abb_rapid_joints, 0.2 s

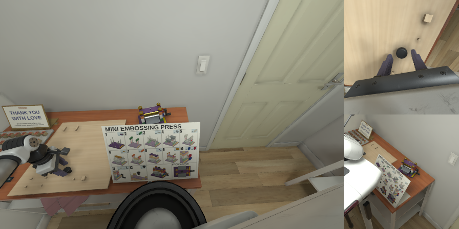R joints -95 92 102 89 87 79 83, 587 438 55, -1 -1 -100, -97 -25 1, 50. Torso joints 681. Base. Head -15 46. Camera 248 -21 653, 67 -18 -72, -26 -97 0
MoveAbsJ [-95.1,92.3,101.6,88.7,87.1,78.8,82.5], vmax, fine, tool0;
g_MoveTo 49.6;
Set_torso [680.8];
Set_base [0.0,0.0,0.0];
Set_head [-15.1,46.0];

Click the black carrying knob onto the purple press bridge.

MoveAbsJ [-94.8,91.1,102.8,88.3,88.3,77.6,82.4], vmax, fine, tool0;
Set_head [-15.0,46.0];
